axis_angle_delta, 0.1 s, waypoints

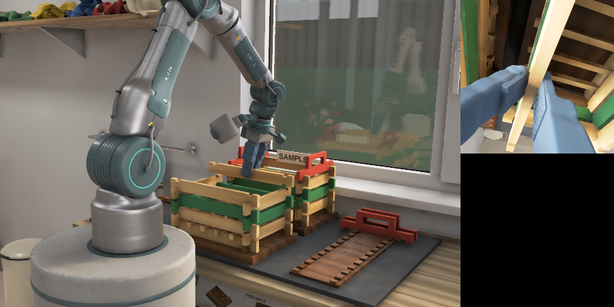R 484 197 196, -9 24 -97, -94 -33 1, 11. Base. Camera -356 -987 526, 54 82 -18, 84 -55 1

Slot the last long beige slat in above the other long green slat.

position: 0.0 0.1 -1.1; rotation: 0.87 -0.49 0.03 0.5; gripper: 0.0
base: 0.1 0.0 0.0
